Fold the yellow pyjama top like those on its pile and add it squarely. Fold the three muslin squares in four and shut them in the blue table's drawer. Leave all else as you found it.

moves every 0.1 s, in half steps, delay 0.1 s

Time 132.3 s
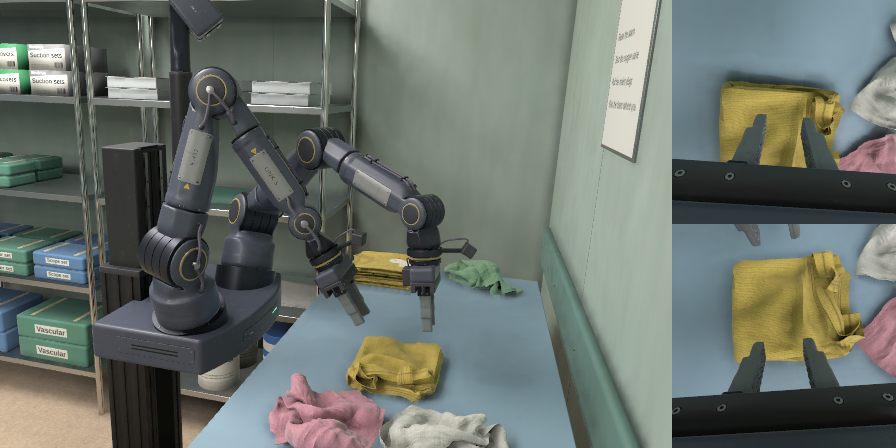C514 R520617520552584486473501404038e441506535 L552617512509598485472488405040e493535571

R515500543478504512500 L510498543483502511500
R514504539478502512500 L510502540484502509500
R513508537478502515503 L510508537485502511500
R511512536478502515500 L510512537484502512500
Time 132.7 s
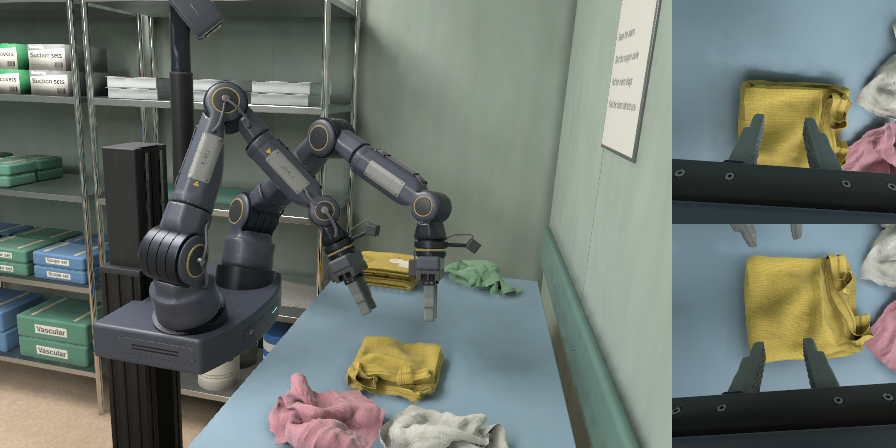C514 R523617530544585471471482406038e441514560 L555617521501596472473474407040e499530583

R511516533480502513500 L509514533483500511500
R510518532480500513500 L509516533484500509500
R509520530478500515500 L507522531484502509503
R510524529478502515500 L506526530485502511500
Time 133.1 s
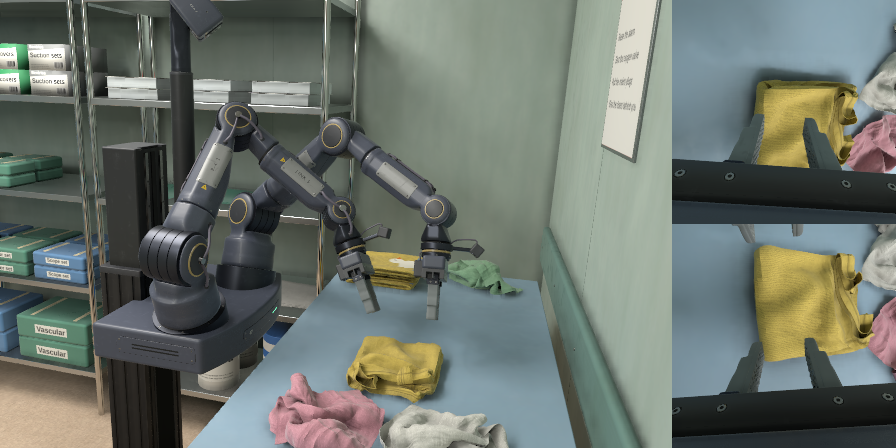C514 R526621537534583456473464411041e443525576 L557621528493592461474461412040e505531594

R509524524481502512500 L505524526487502509500
R506520516487500509500 L502520517488502508500
R502514509491500505500 L500512508493500504503
hold
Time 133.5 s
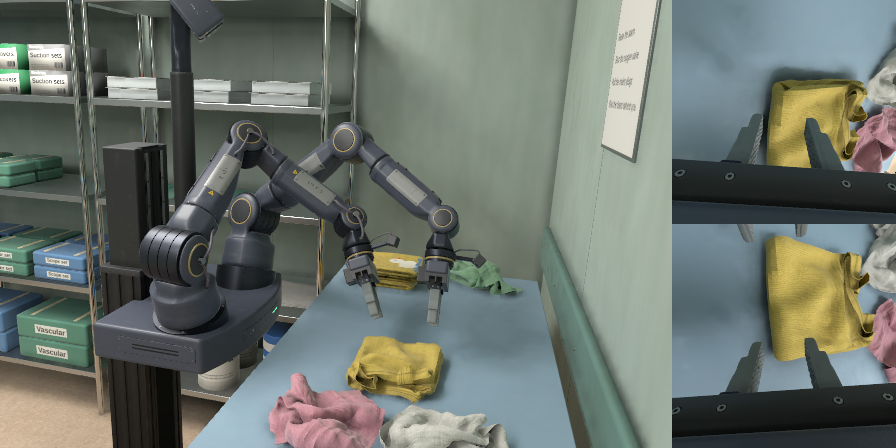C514 R528626542527579445476450417041e447537586 L558626534487587452477450417043e512535602

hold
hold
hold
hold
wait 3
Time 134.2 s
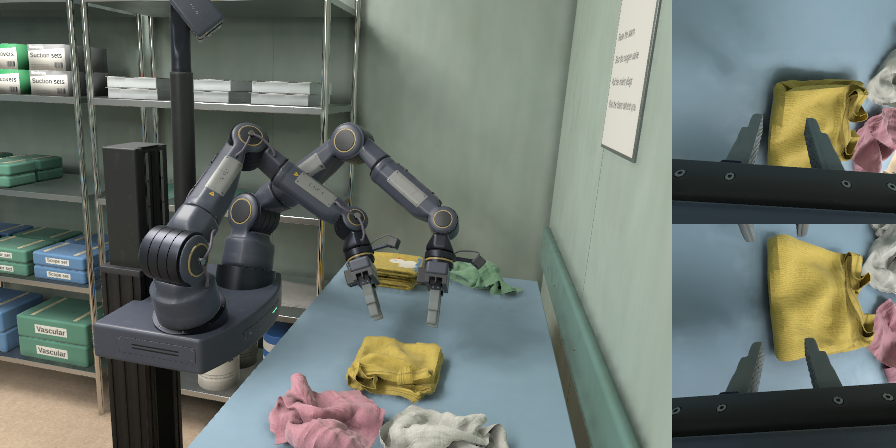C514 R528627542527579445476450417041e448537586 L558626534487587452477450417043e512535602

R496498496 L497500497
hold
hold
hold
R499504499 L497504497499500501500
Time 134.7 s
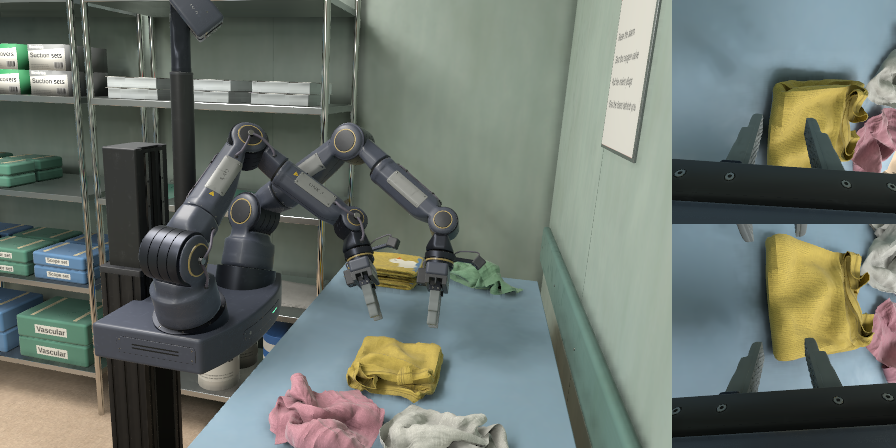C514 R528627542527579445476450417041e447537586 L558627533487587452477450417043e512535602

R499510496497498500500 L499510496
R500514492494498500500 L499514493496500501500
R502518490494498500500 L499518490493500501497
R502518490494498500500 L498520489493500501500
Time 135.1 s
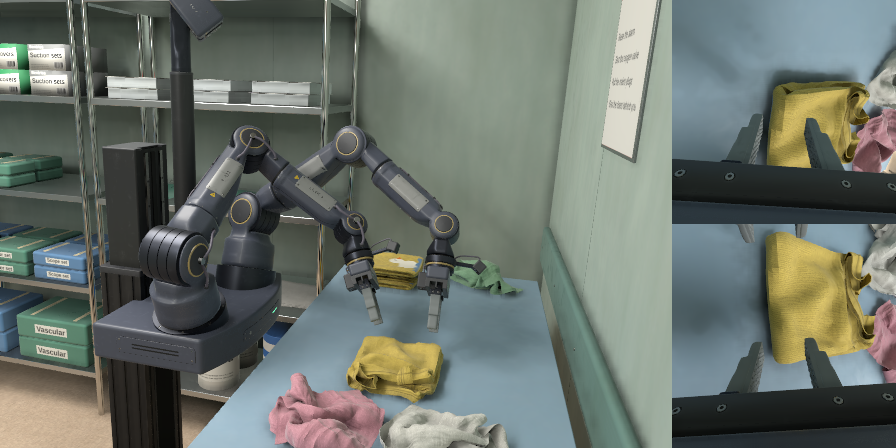C514 R528629541527577443477448418041e448539587 L558629532486585450477448418043e513537602

R499518490493498498500 L498520489493500501500
R498520489493498498500 L496518487494500503500
R498518489494500500500 L496518487494500503500
R496518487497500500500 L496520487
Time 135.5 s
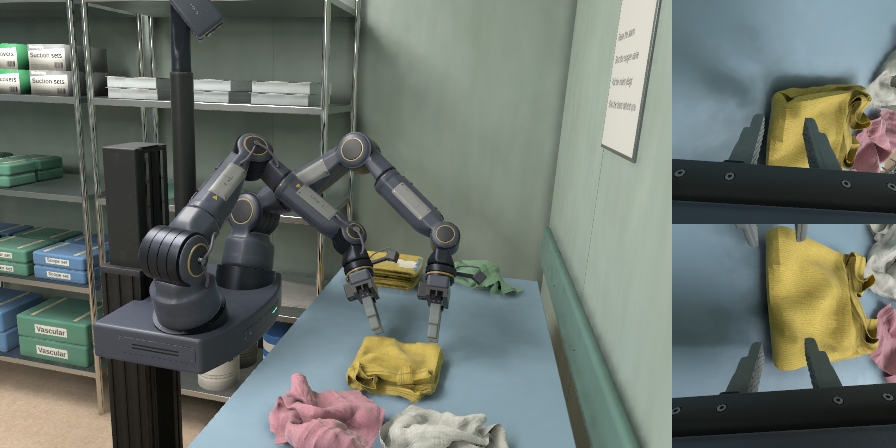C514 R529634538528574439478444420041e450544589 L558634530485582446478443421040e516541603

R495516488 L495518488
R493512490 L493514490
R495510491 L495510491
hold
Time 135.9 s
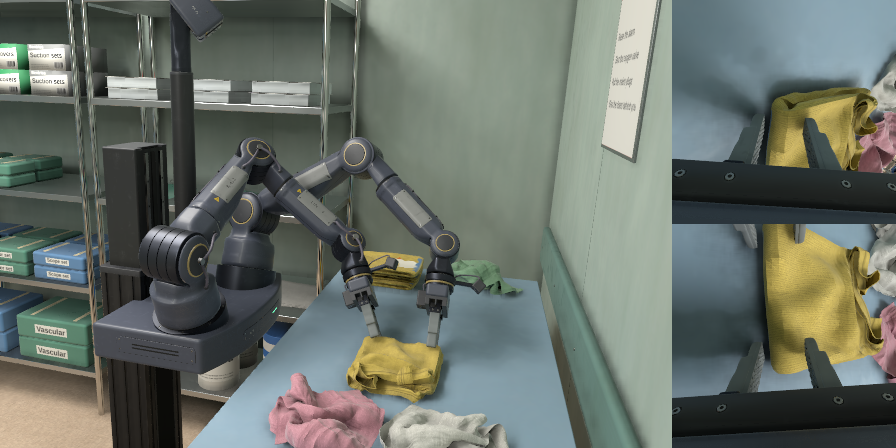C514 R528637536529574439478443421041e451546590 L557638528484582445478442421040e518544602

hold
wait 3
R499500499 L497500500
R499502499 L497502500
L497504500
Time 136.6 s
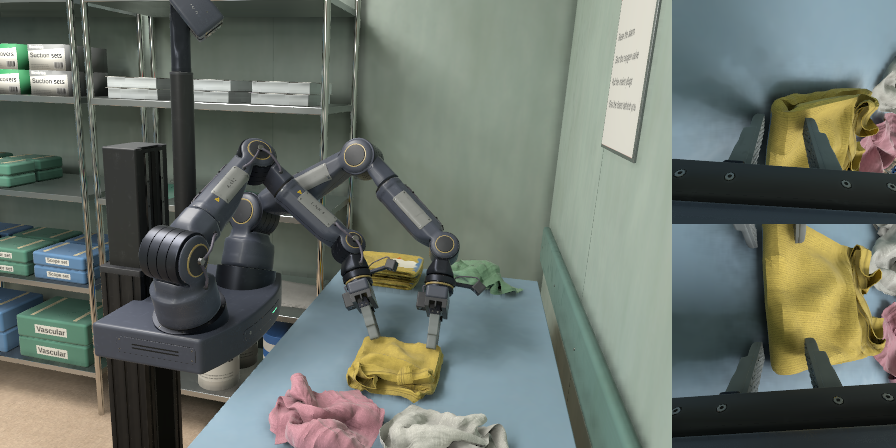C514 R528638536529574439478443421041e451547590 L557638527484582445478442421040e518544601

L499504499
R499504499
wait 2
R500504500500500500492 L497506500500500500492
R500506503 L500506503
R500506506500500500484 L500508506500500500484
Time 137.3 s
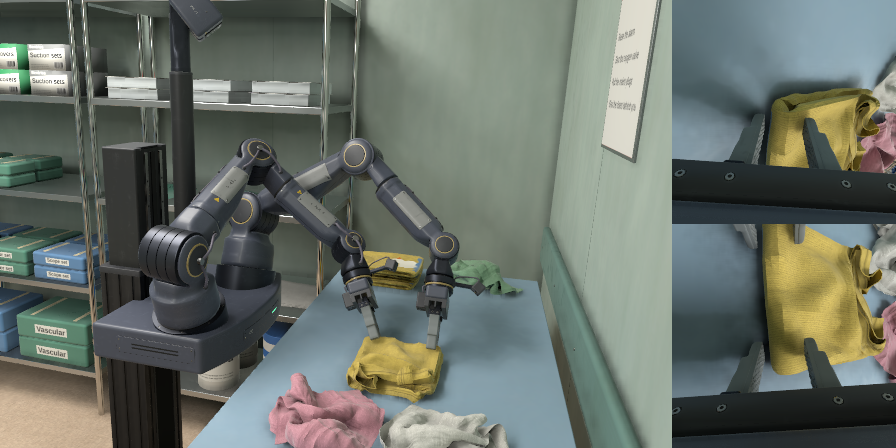C514 R528638536529574439478443421040e452547590 L557639527485582445478442421039e518545601

R500506508 L501508507
R501506510500500500480 L502508511501500499477
R501500507 L500502506
R498502507500500500492 L498500507500500500493
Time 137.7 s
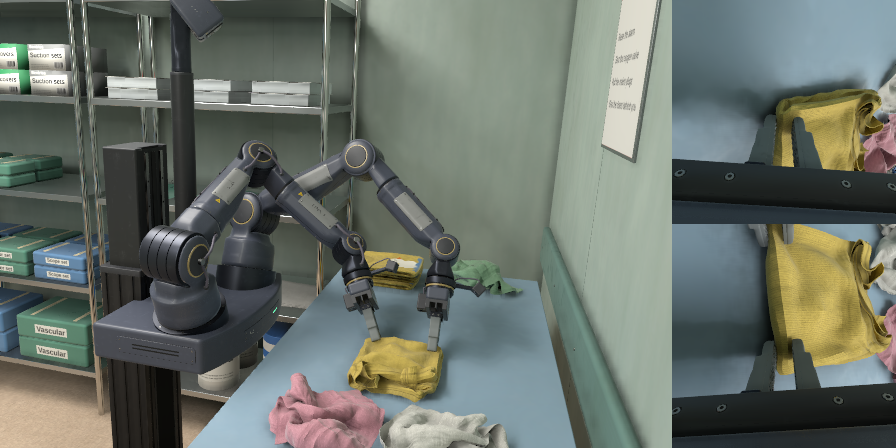C514 R529639538528574439478443421016e452548591 L558640529485582445478443421016e519545602

R498504507 L498504507
R501506507500500500495 L501504507500500500495
R501506504500500500495 L500504503500500500495
L498506504
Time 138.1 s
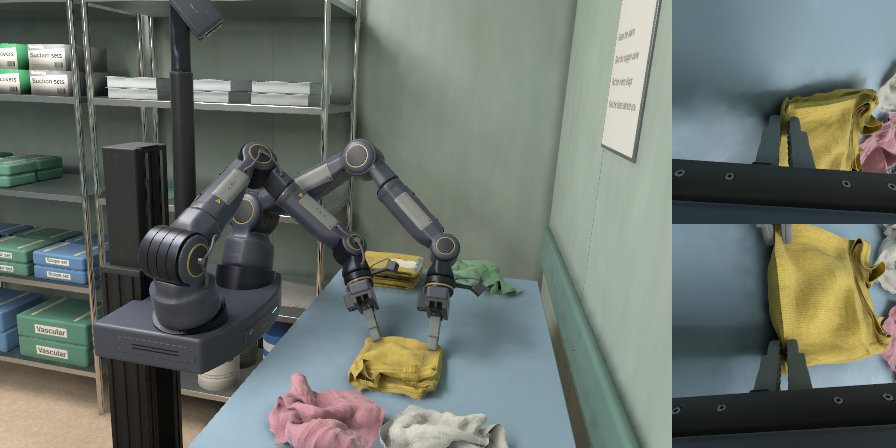C514 R529640539528574438478443421006e452549592 L558640530485581444478442422008e519545603

R499502499 L499504501
hold
hold
hold
L499502501
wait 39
R499500499 L497502500
R497490497504500499500 L497492497506500497500
